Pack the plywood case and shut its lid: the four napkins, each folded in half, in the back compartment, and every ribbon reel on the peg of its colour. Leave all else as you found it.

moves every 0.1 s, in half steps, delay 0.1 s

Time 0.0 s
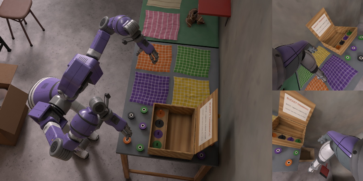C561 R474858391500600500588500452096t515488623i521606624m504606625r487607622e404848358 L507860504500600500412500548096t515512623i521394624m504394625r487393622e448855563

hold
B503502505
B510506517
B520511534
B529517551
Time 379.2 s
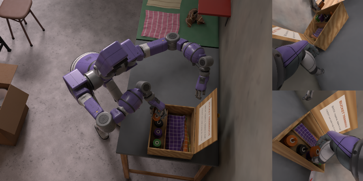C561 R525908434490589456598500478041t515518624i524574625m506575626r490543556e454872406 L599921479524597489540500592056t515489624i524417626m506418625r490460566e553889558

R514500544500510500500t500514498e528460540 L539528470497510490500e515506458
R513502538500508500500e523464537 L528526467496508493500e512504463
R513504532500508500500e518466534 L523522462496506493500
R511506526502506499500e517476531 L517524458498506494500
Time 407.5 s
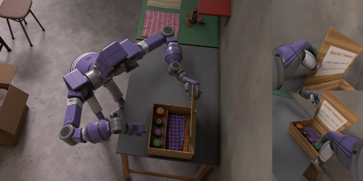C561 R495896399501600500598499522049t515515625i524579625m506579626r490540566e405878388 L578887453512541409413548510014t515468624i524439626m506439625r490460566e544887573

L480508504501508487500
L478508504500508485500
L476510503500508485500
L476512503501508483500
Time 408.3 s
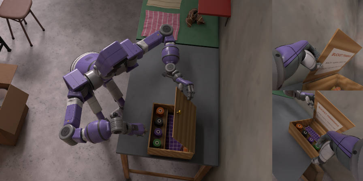C561 R495896399501600500598499522049t515515625i524579625m506579626r490540566e405878388 L568891454510539409427566520015t515469624i523439626m506439625r490460566e541887577

L476518505503508482500t499499501
L478518502503508482500
L478520502503508482500
L480520502505508482500t500498500
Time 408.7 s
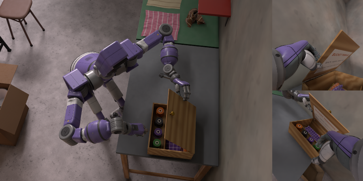C561 R495896399501600500598499522049t515515625i524579625m506579626r490540566e405878388 L563895454510540409438574526015t515469625i523439626m506439625r490460566e540888578

L482520501505508482500t500498499
L482522503505506482500t500497499
L484522502503506482500
L484522502506506484500
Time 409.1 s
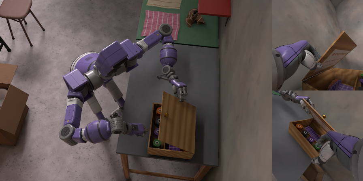C561 R495896399501600500598499522049t515515625i524579625m506579626r490540566e405878388 L559900455511542410450581531014t515468625i523439626m506439625r490460566e539888579

L486520502506506484500
L486520502506504484500t500497499
L488520501504504486500
L490518501504504486500
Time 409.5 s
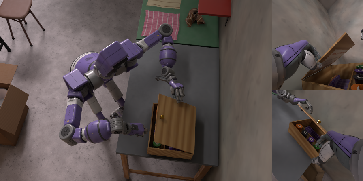C561 R495896399501600500598499522049t515515625i524579625m506579626r490540566e405878388 L556904455513544411461585536014t515468625i523439626m506439625r490460566e539888579

L492516500505504488500t500498499
L492516500505502488500
L494516502503502489500
L494512502504502491500
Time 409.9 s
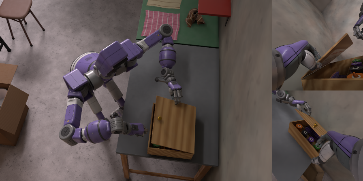C561 R495896399501600500598499522049t515515625i524579625m506579626r490540566e405878388 L554908455515546412470587540013t515467624i523439626m506439625r490460566e539888579

L496508501
hold
L500500500
hold
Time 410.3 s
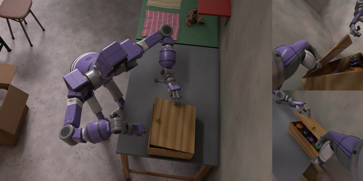C561 R495896399501600500598499522049t515515625i524579625m506579626r490540566e405878388 L554910456516546413474587542014t515468624i523439626m506439625r490460566e539888578

Rt500503500i500498501m500496500
R505498503499500502500t500505500i500495501m500495500
R513494509499500504500t500501499i500499500m500499499
R525490516500500506500t500506499i500497499m500497499r500500499 Lt500498500
R534486524502500508500t500502500m500499500r500500501
R544482529501500512500t500504500i500496500m500497500r499500500
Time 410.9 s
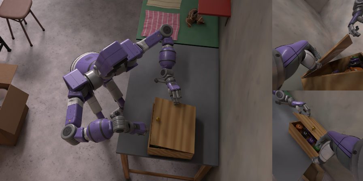C561 R498895401498600500598502522043t515518624i524576625m506576625r490540566e409877388 L554910455516546413474587542014t515468624i523439626m506439625r490460566e539888578

R549480532501500512500t500508499i499494500m500496499r500500498
R554480537502500514500t500499500i500500501m501500500r500499500
R554480537502500514500i500502500m500501500r500500501
R555482539500498515500e573466531 Lt500497499
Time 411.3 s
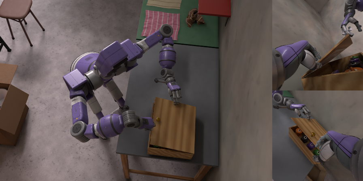C561 R507891408489599502597510522032t515525624i523571625m506572625r490540565e423871391 L554910456516547413474587542014t515468625i523439626m506439625r490460566e539888578

R554484537499500513500i500501500e568466535
R551488533501500510500
R546494531501500510500
R544504529500500508500
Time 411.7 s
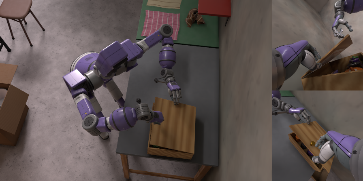C561 R518887415479598502595520523039t515520624i524574625m506574625r490540566e439865399 L554910456516546413474587542014t515468624i523439626m506439625r490460566e539888578

R541514528500500506500
R533524522501500504500 Lt500496500
R525528516501500504500
R513526509
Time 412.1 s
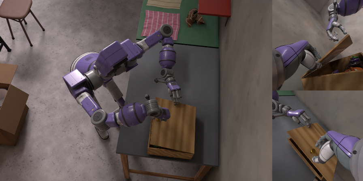C561 R526890421474596503594525523039t515520624i524574626m506574625r490540566e449864405 L554910456516546413474587542014t515468624i523439626m506439625r490460566e539888578

R501522504
R496520501 Lt500497499
R494520500
R494520500 Lt501496498
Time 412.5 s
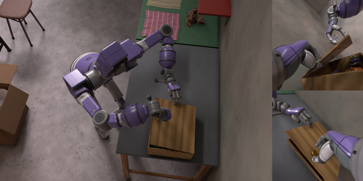C561 R528895422473596503594526523039t515520624i524574626m506574625r490540566e450867404 L553910456516547413474587542014t515468625i523439626m506439625r490460566e539888579

R494516500
R494512502
R496508501e493500496
Re496492499
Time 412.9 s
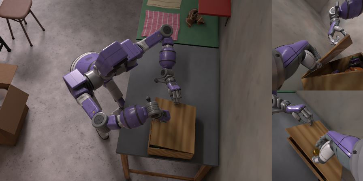C561 R526898423473596503594526523039t515520624i524574626m506574625r490540566e448869403 L554910455516546413474587542014t515468624i523439626m506439625r490460566e539888578

hold
Lt500497499
hold
Rt500503500i500497500m500498500
Rt500505500i500494500m500496500
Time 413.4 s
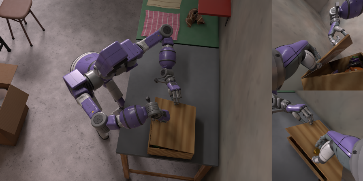C561 R526899423473596503594526523039t515520624i524574626m506574625r490540566e448868403 L554910455516546413474587542014t515468624i523439626m506439625r490460566e539889578

Rm500496500
Rt500504500i500494500m500496500
Rt500504500i500494500m500496500 Lt500496500
Ri500494500m500496500
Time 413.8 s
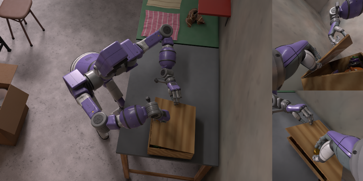C561 R526899423473596503594526523028t515525624i524567626m506569625r490540566e448868403 L554910455516546413474587542014t515468624i523439626m506439625r490460566e539889578

Rt500504500i500494500m500496500
Rt500504500i500499499m500496500
Rt500504500i500500499m500496500
Rt500501500m500496500
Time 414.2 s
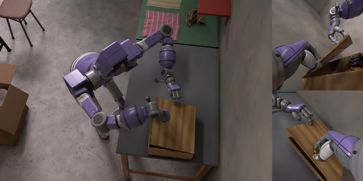C561 R526899423473596503594526523020t515529624i524563626m506564625r490540566e448868403 L554910456516546413474587542014t515468625i523439626m506439625r490460566e539889579

Rt500501500i500498500m500499500
Rt500506498i499495499m500498498r500500498
Rt500510497i499494499m500496498r500500497 Lt499496499
hold
Ri499494499r500500497 Lt500496498
Rt501509498m500495499r500500497 Lt500496498
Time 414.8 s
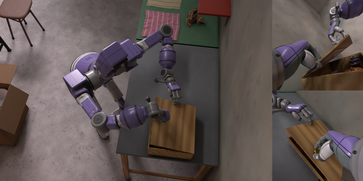C561 R526899423473596503594526523017t515531624i524563625m506563625r490540564e448868403 L553910456516546413474587542014t515468625i523439626m506439625r490460566e539889579

Ri499494498
Rm500495498r500500497
Rt501510497i499494498
Rr500501497
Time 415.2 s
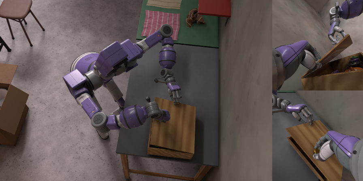C561 R526899423473596503594526523017t515531624i524562625m506563625r490540561e448868403 L554910455516546413474587542014t515468624i523439626m506439625r490460566e539889578

Rt501511497r500501497
Ri499493498
Rr500501498
Rt500511497m500495498 Lt500499500i500497500m500496501
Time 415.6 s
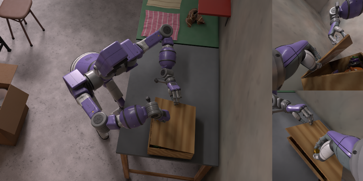C561 R526899423473596503594526523017t516531624i524562625m506563625r490541557e448868403 L554910455516546413474587542014t515468624i523439626m506439625r490460566e539889578

Rt501512497r500501499 L502498506t500505500i500492500m500492501
Rr500501499 L501500512t500506500m500492500
L501502518t500507500
Rt501512496i499492498m500494498 L502504522e481504522
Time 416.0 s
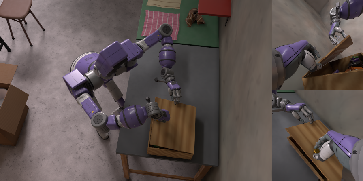C561 R526899423473596503594526523017t516531624i524562625m506563625r490543556e448868403 L554910457516546413474587542026t515472624i523432626m506432625r490460566e538888579

Rt501513496 L503502524
L503500526t500501500
L507498525500496506500
L512492521497492513500
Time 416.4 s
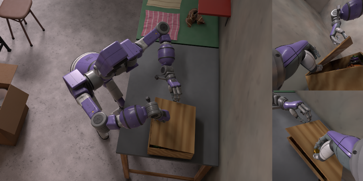C561 R526899423473596503594526523016t516531624i524562626m506563625r490543555e448868402 L554910462516546413473587542030t515476624i523431626m506430625r490460566e534888584

L519486522496488524500
L524484520496484530500
L526482520497482534500
L526482518497482534500
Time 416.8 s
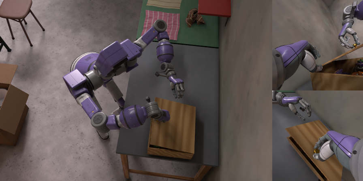C561 R526899423473596503594526523016t516531624i524562626m506563625r490543555e448868402 L559908467516547413454581536030t515476624i523431626m506430625r490460566e529887588

L520484513497484528500
L515490508497488518500
L507494504498494509500
hold
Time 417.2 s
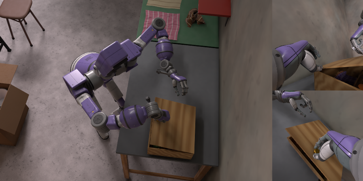C561 R526899423473596503594526523016t516531624i525562626m506563625r490543555e448868402 L563905469516548414437572529030t515476624i523431626m506430625r490460566e527885589

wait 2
R499500498
R498504499499500498500
R496506499499500496500
R496508499499500496500
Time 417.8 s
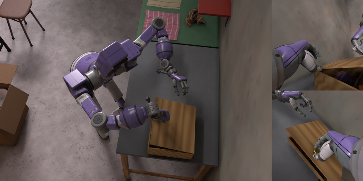C561 R526899423473596503594525523016t516531624i525562626m506563625r490543555e447868402 L563905469516548414437572529030t515476624i523431626m506430625r490460566e527884589

R496510501501500496500
R494512500500500494500
R494512500498500494500
R496510501498500494500
